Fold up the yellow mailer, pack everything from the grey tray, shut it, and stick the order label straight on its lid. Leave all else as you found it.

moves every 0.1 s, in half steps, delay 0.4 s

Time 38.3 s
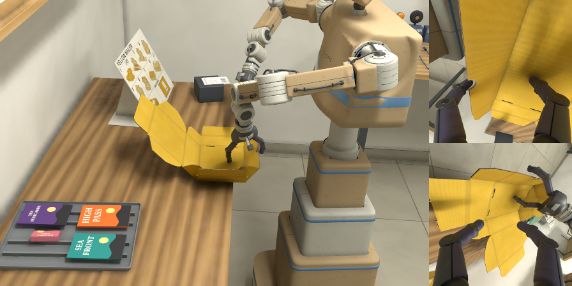C530 R533735726469567432524437426060t500461646i500538646e576660814 L538759681511594534405519476103t500560646i500440647e551665614

R539526494 Lt500498501
hold
R504498498
hold
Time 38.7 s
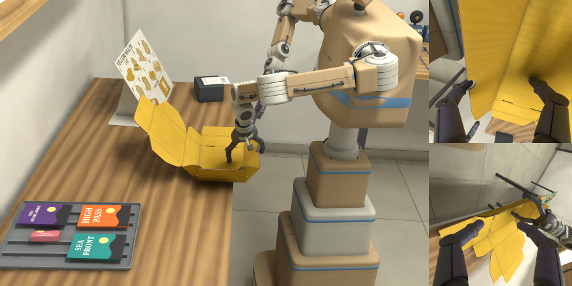C530 R552746726468561428523431431060t500461646i500538646e586666817 L538759681511594534405519476103t500560646i500440647e551665614

Lt500498500
hold
R501506488 L508512496
R501520466 L509514494
R489524454 Lt500498501
R467514463
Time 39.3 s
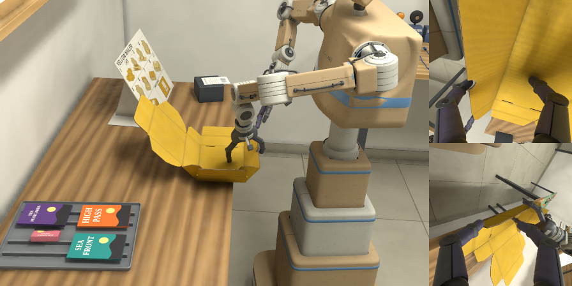C530 R555749725468561428523431432060t500461646i500538646e586668817 L538759681510594534405519476103t500560646i500440647e551665614

R449498475
R443484483
R443474480
R446470472
